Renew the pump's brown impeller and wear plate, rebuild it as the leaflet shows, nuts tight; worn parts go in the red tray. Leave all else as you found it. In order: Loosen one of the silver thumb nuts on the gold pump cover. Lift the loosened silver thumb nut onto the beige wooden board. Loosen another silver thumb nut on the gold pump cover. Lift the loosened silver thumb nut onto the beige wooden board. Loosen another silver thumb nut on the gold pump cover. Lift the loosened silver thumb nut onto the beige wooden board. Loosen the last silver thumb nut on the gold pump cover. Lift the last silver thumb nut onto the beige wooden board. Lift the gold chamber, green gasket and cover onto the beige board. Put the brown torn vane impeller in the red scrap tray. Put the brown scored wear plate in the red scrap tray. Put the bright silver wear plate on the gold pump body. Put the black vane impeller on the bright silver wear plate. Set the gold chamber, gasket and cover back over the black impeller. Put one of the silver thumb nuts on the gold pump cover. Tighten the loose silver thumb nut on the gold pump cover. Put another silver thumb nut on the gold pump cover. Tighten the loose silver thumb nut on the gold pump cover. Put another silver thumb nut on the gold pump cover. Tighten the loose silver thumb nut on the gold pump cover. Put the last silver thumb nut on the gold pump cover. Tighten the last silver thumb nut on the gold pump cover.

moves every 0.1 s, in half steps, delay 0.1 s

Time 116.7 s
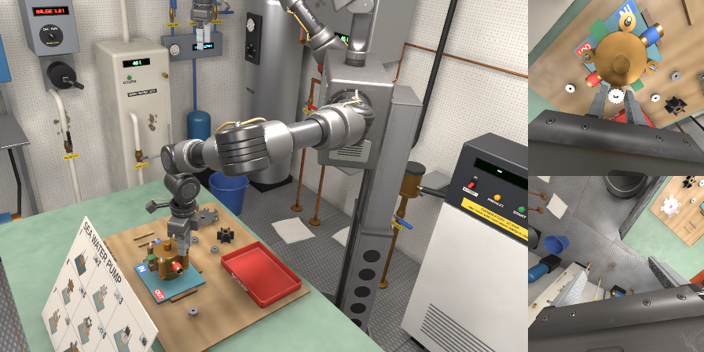C530 R450593641500600500490500400110e513533647 L455695476500600500544499590031e493595440

L501500502500628500500e498500501
L501498502500630500500
L500500500500628500500
L499500498500614500470
L500500500500530500500
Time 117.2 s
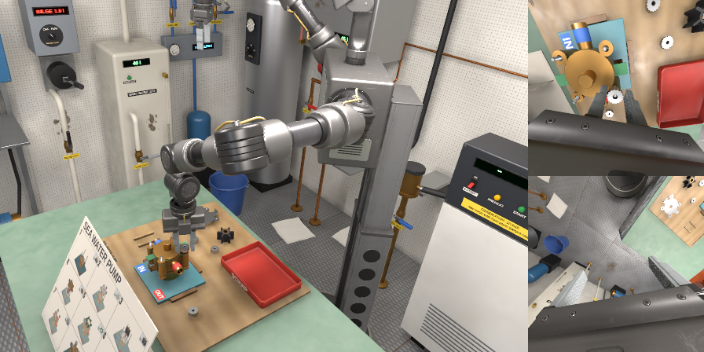C530 R450593641500600500490500400110e513532648 L455695476500600500600500500031e492594440

L502500499500436500500
L503500501500382500500
L503500501500370500500
L503500501500372500500
L503500501500372500500
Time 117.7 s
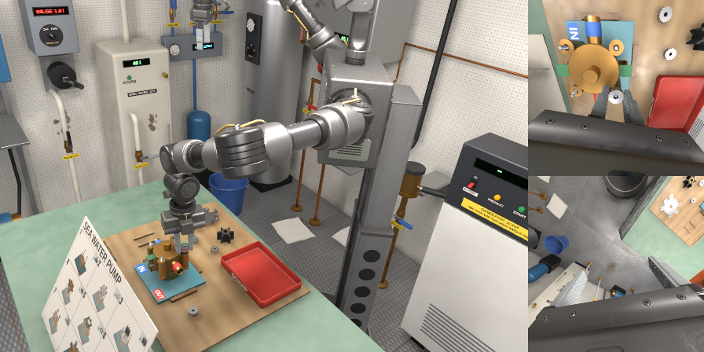C530 R450593641500600500490500400110e513532648 L455695476500600500580500559025e493598439

L503500501500370500500e504510495
L503500501500370500500
L503500501500370500500
L503500501500370500500
L503500501500370500500
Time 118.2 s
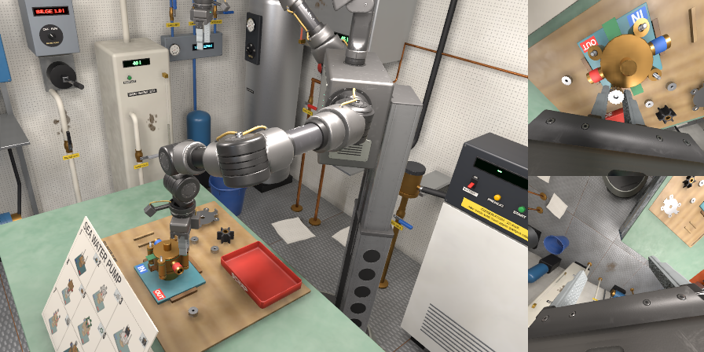C530 R450593641500600500490500400110e513532647 L455695476500600500481500598025e495601438

L504500502500370500500e502508496
L504500502500370500500
L504500502500372500500
L504500502500370500500
L502500503500370500500e500502500
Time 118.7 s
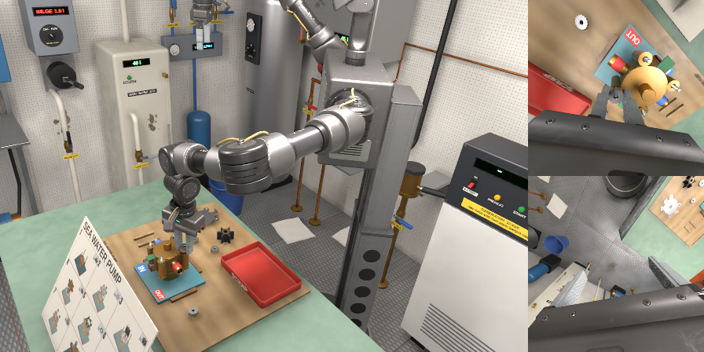C530 R450593641500600500490500400110e513533647 L455695476500600500403500526025e495604437

L501500502500372500500e498488504
L501500502500370500500
L501500502500370500500
L501500502500372500500e500500500
L501500502500370500500e497492502
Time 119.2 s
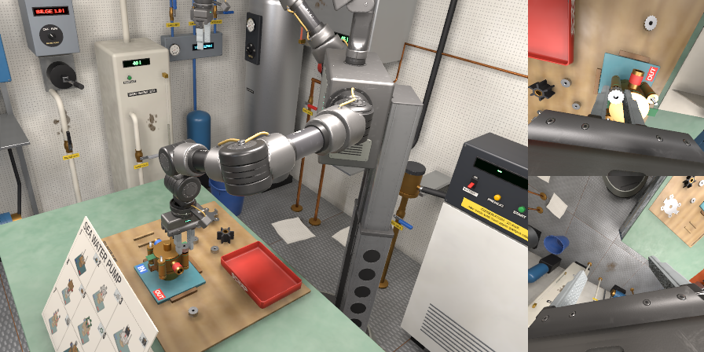C530 R450593641500600500490500400110e513532647 L455695476500600500435500424025e495604437

L501500502500370500500
L501500502500368500500
L501500502500378500500
L501500502500420500500e500504500
hold
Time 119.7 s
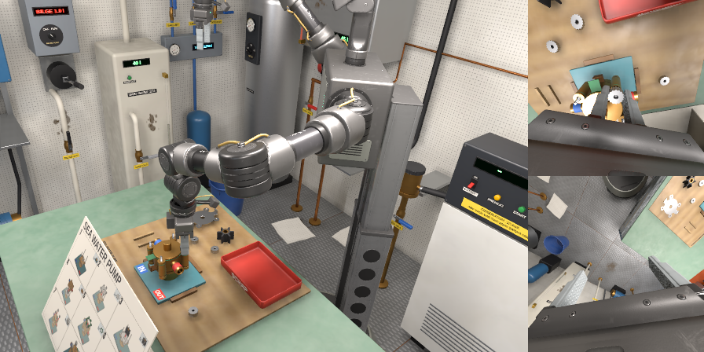C530 R450593641500600500490500400110e513533647 L455695476500600500536500407025e495605437

L500500500500494500500
hold
hold
L500500500500550500510
L500500500500600500505
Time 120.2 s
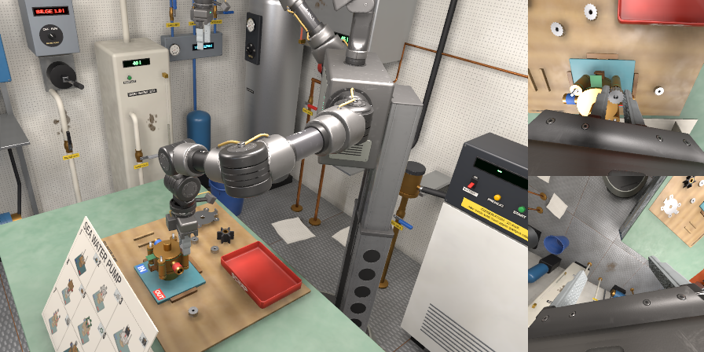C530 R450593641500600500490500400110e513533647 L455695476500600500532500405025e495605437

L501500502500628500500e497486502
L501500502500630500500
L500498500500630500500
L500500500500630500500
L500500500500630500500e498488504
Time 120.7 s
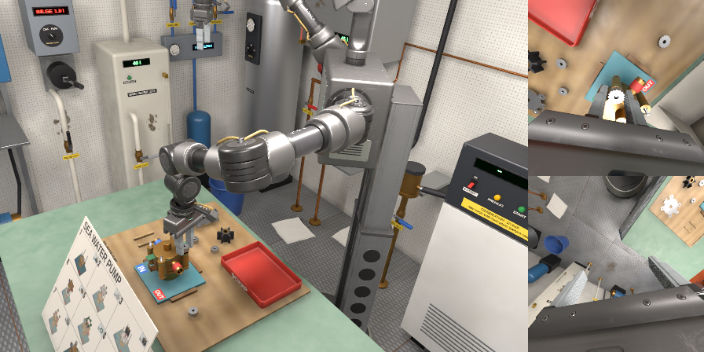C530 R450593641500600500490500400110e513533647 L455695476500600500429500429030e495602437

L500500500500630500500
L500498500500630500500
L501498502500630500500e496484505
L501498502500628500500
L501500502500630500500
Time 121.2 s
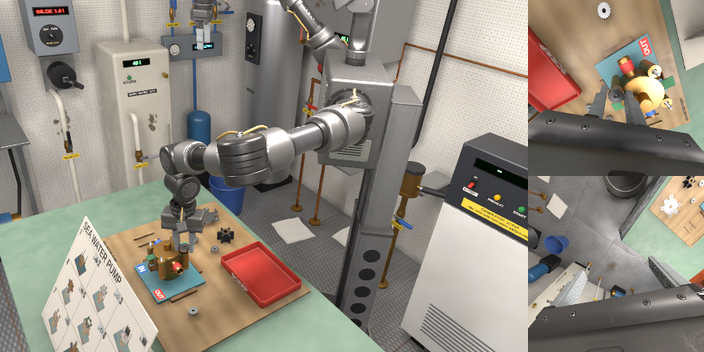C530 R450593641500600500490500400110e513532647 L455695476500600500406500533030e494599438

L502500499500630500500e498486504
L500500500500630500500
L500500500500628500500
L500500500500630500500e496484505
L500500500500630500500e498492501
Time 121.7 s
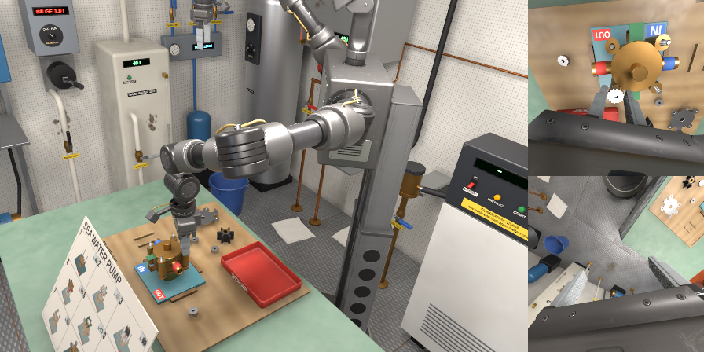C530 R450593641500600500490500400110e513533647 L455695476500600500489500599030e493595440

L500498500500630500500
L502500499500630500500
L500500500500628500500e500500500
L500500500500630500500
L500500500502630499500
